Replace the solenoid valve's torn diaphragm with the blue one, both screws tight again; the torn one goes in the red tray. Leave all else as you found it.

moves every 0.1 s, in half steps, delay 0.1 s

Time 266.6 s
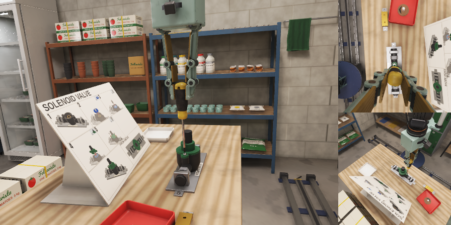C514 R511525419500600500407500537031e602366433

R498500499500420500500
R500500500500424500500
R500500500500430500500
R500502500500444500500
R500500500500472500500
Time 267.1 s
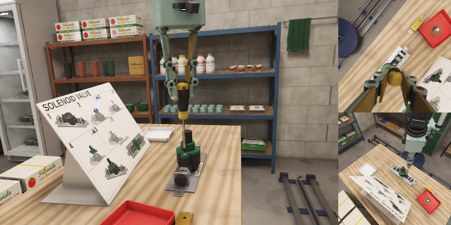C514 R511526419500600500406500465031e602367433

hold
hold
R500500500500500500500
R500502500500498500500
R500506500
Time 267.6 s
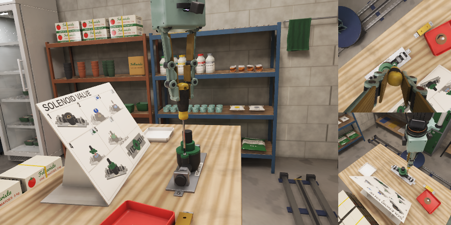C514 R511526419500600500412500453031e602367433

R500508500500512500500
R500506500500544500500
R499504502502570501500
R500504500502578501500
R500506500500580500500
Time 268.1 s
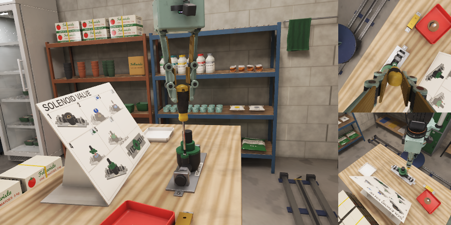C514 R511527419500600500401500489031e601367433

R502506501499580502500
R502506501499578502500
R500506500500578500500
R498506499500580500500
R500506500500580500500
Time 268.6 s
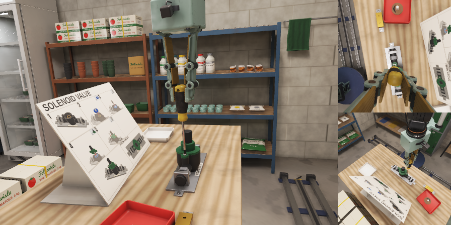C514 R511527419500600500420500560031e601367433

R502506501499580502500
R500506500500580500500
R500506500500580500500
R500506500502580501500
R500506500500578500500
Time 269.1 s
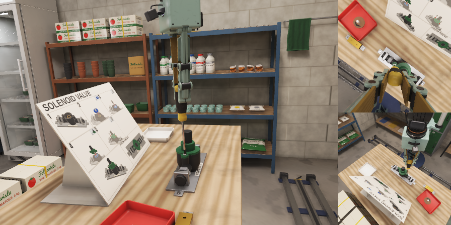C514 R511527419500600500485500599031e601367433

R500506500500578500500
R500506500500580500500
R501506498501580503500
R500506500500580500500
R500506500500580500500
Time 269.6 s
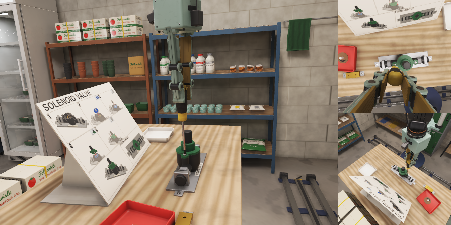C514 R511527418500600500557500582031e601367433

R500506500500580500500
R503506499502578501500
R500506500500580500500
R500506500500580500500
R500506500500580500500
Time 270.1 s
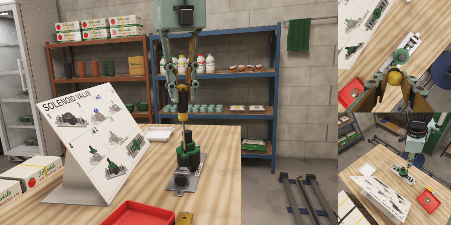C514 R511527418500600500598500520031e601367432

R501506498499580502500
R500506500499578502500
R500506500500578500500
R500506500500580500500
R500506500499580502500
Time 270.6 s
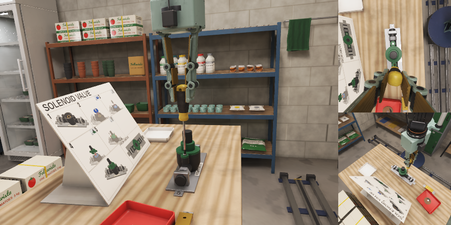C514 R511527418500600500585500447031e601367432

R500506500499576502500
R498506499500568500500
R500506500500548500500
R500506500499520502500
R500506500499504502500
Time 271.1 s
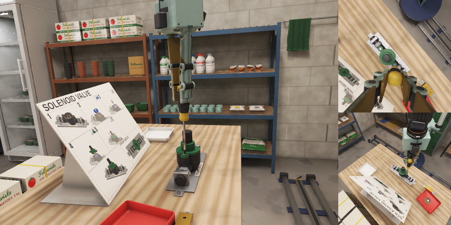C514 R511527418500600500541500409031e601367432

hold
hold
R501500498
R501490498
R498486499500478500500
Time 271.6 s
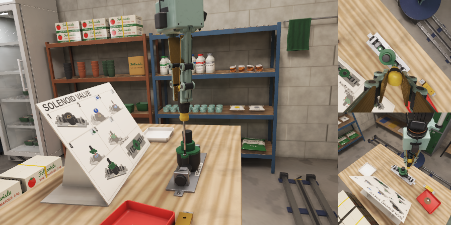C514 R511527418500600500541500409031e601367432

R500490500500446500500
R500498500500426500500
R501500498500422500500
R500498500500422500500
R502500501500422500500
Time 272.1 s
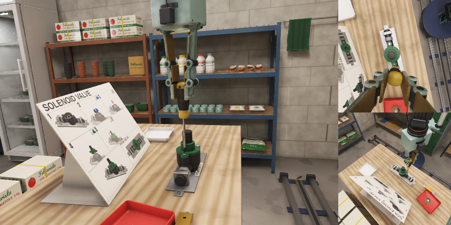C514 R511525418500600500584500446031e602366433

R502500501500422500500
R500500500500422500500
R500498500500422500500
R502498501500422500500
R502500501500420500500
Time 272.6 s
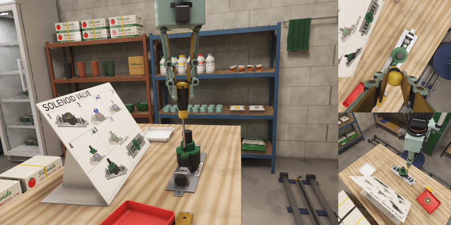C514 R512525418500600500598500518031e603366433

R499500502500420500500
R499500502501422498500
R502500501501422498500
R500500500502422501500
R500500500502420501500
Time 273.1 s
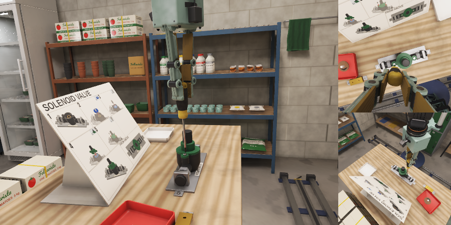C514 R512525419500600500559500581031e602366433

R500500500500420500500
R499500502500422500500
R499500502500422500500
R499500502500420500500
R499500502500420500500
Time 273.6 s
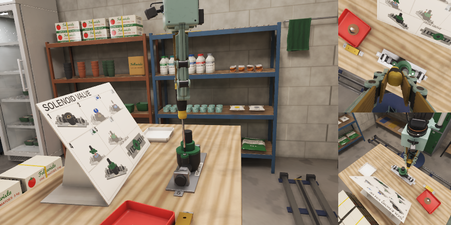C514 R512525419500600500486500599031e602366433

R500500500500422500500
R498500499500422500500
R498500499500420500500
R500500500500420500500
R500500500500422500500
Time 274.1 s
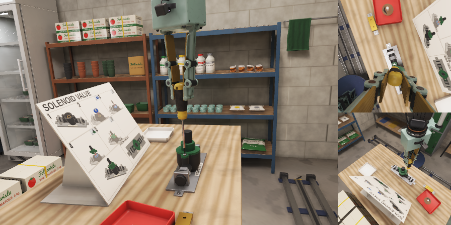C514 R511525419500600500421500562031e602366433

R498502499500422500500
R498502499500420500500
R500500500500420500500
R500500500502422501500
R500500500502428501500
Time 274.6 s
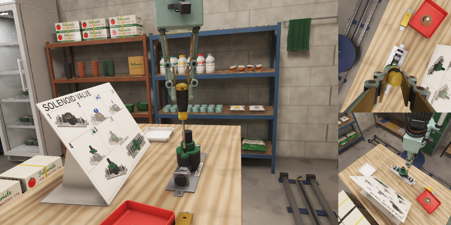C514 R511526419500600500400500490031e602367433

R500500500500436500500
R500500500500460500500
hold
R500500500500498500500
hold
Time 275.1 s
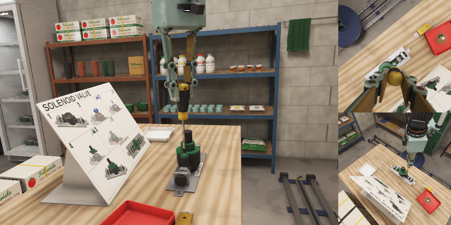C514 R511526419499600500412500453031e602367433

hold
R500504500
R500508500500506500500
R500508500498534499500
R500510500500564500500
R501512498500578500500
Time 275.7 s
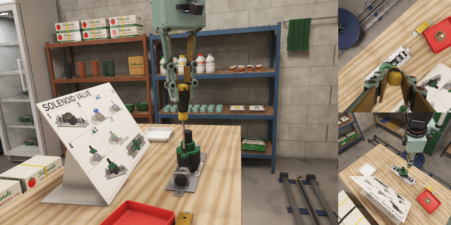C514 R511526419500600500407500463031e601367433

R501512498500580500500
R500512500497580501500
R500512500497580501500
R500512500497580501500
R500512500500582500500
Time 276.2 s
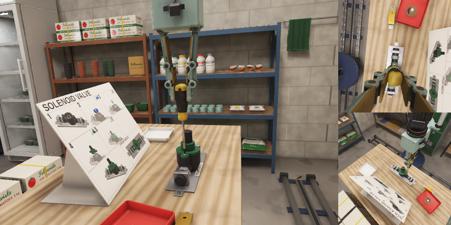C514 R511526419500600500407500536031e601367433

R500512500499582502500
R501512498499580502500
R500512500499580502500
R498512499500580500500
R500512500499580502500
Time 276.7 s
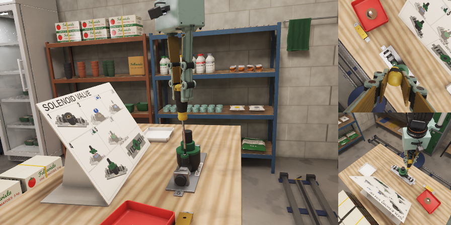C514 R511526419500600501458500591031e601367432

R500512500499574502500
R502508501500562500500
R500508500501538498500
hold
R503508499500502500500
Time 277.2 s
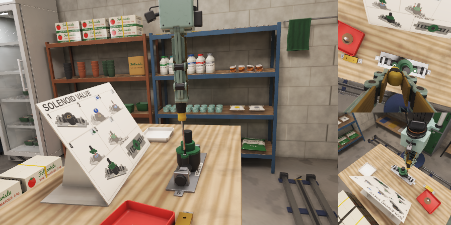C514 R511527418500600500516500599031e601367433

hold
R500508500499506497500
R500506500500534500500
R500506500500564500500
R498506499500574500500
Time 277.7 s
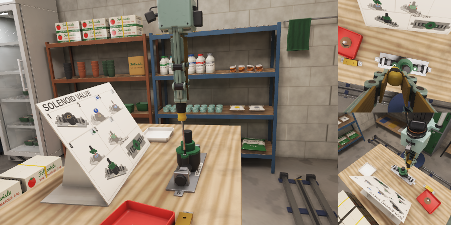C514 R511527419500600500527500596031e601367433

R498506499498570499500
R500506500499548502500
R501506498499520502500
hold
hold
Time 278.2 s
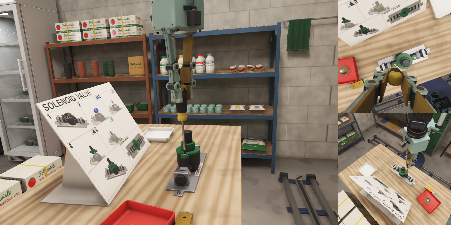C514 R511527418500600501570500572031e601367432

R500506500497506501500
R500506500497534501500
R500506500499562502500
R501506498500566500500
R501506498499554502500
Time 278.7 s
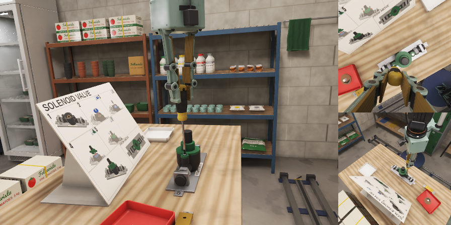C514 R511527419500600501585500552031e601367432

R498506499497530501500
R498506499497510501500
R498504499
hold
R500504500499506502500
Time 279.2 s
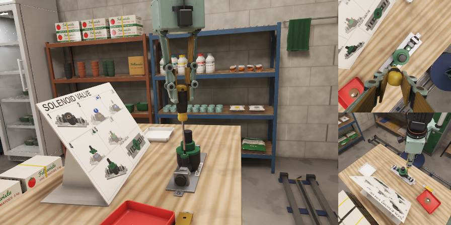C514 R511527418501600501596499529031e601367432

R498504499497534501500
R500504500499564502500
R501504498499574502500
R498504499499570502500
R498504499497550501500
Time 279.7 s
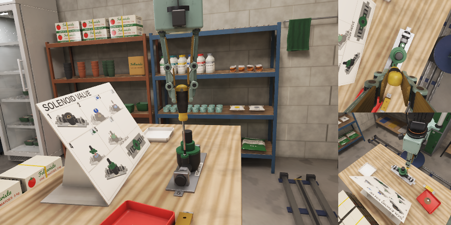C514 R511527418500600501600500491031e601367432

hold
hold
R498504499499504502500
hold
hold
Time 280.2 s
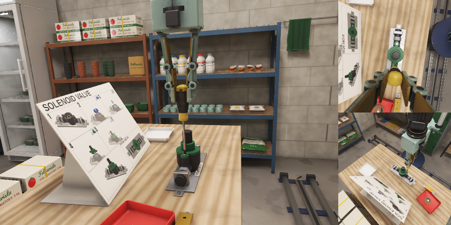C514 R511527418501600501595500470031e601367432

R500504500499516502500
R500504500499536502500
R500504500499544502500
R498504499499542502500
R498504499499530502500
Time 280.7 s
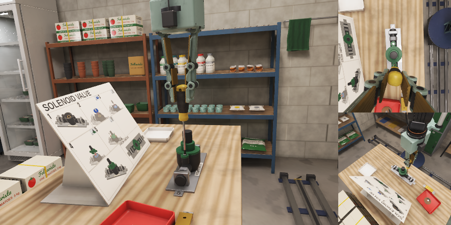C514 R511527418501600500588500452031e601367432

hold
hold
hold
R500502500499492502500
R500498500499482502500
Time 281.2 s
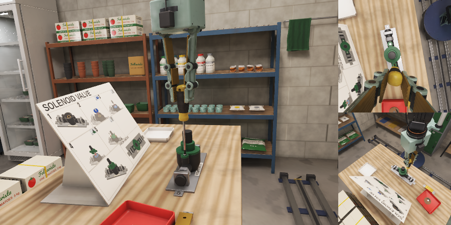C514 R511527418501600500582500442031e601367432

R500490500499486502500
R500478500
R502472501
R500470500
R500454500
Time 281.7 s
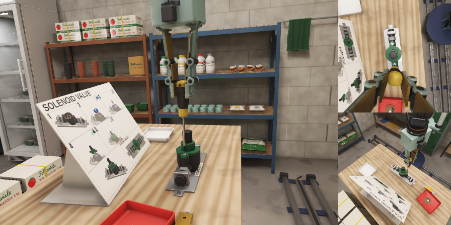C514 R511523418500600500586500450031e603366433

R502436504
R510428525493498503500
R516438549485498505500
R526468570478498507500
R527500580475498510500
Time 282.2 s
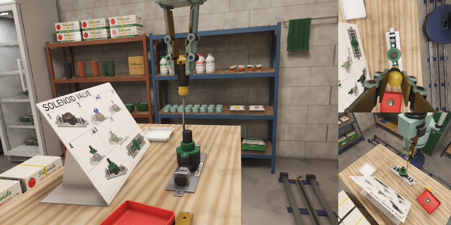C514 R513508424497600495587500451031e614359438

R529516584475498510500
R529518584477496509500
R528518581479496510500
R528522578480498508500
R528526578480498508500
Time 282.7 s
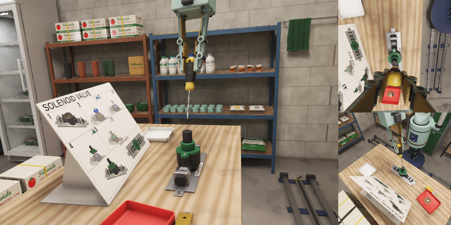C514 R521510446487595470588497454031e622356456

R528532578480496508500
R529534576480496508500
R528536578480496508500
R529540579478498507500
R529546579477498509500
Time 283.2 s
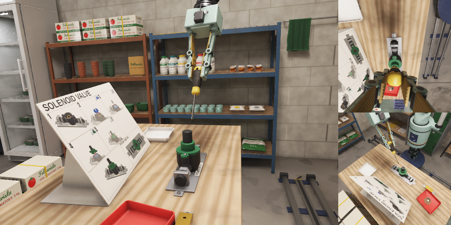C514 R529519467480585451590496457031e619360476

R527552580476496511500
R528558578475496512500
R527562575473498511500
R526564570473498511500
R522564565475498512500
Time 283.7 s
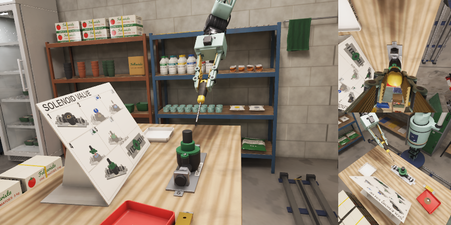C514 R536533489473567431592496460031e608376508

R519566558478498512500
R518564553478500512500
R517564547476500511500
R516564542476500511500
R513566535476500511500
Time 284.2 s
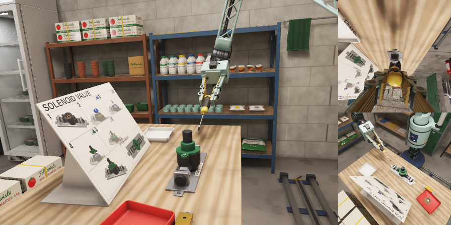C514 R542551504467545417593498462031e600404540

R511566531478500512500
R509566530477502513500
R510566525475502512500
R509566523476502511500
R507564519480502508500
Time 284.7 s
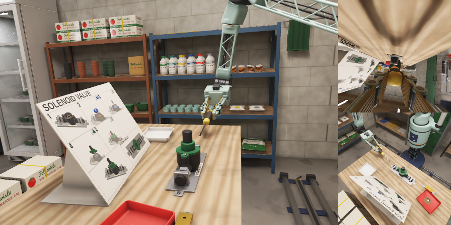C514 R545569513464521409593500464031e596438563

R505558515484502506500
R503548507491502503500
R500538500
R501526498
R500518500
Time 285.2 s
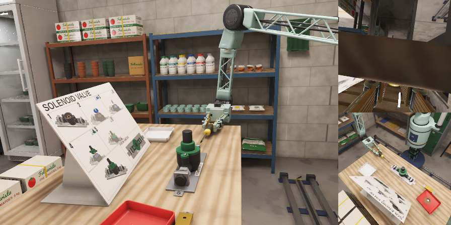C514 R546583517463506407593500463031e593463573

R500508500
hold
hold
R500500500
hold
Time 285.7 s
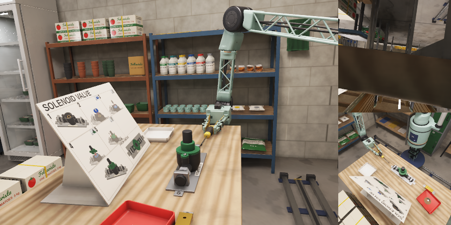C514 R546586517463507407593500463031e593464573

hold
hold
R500500500499500502515
hold
hold
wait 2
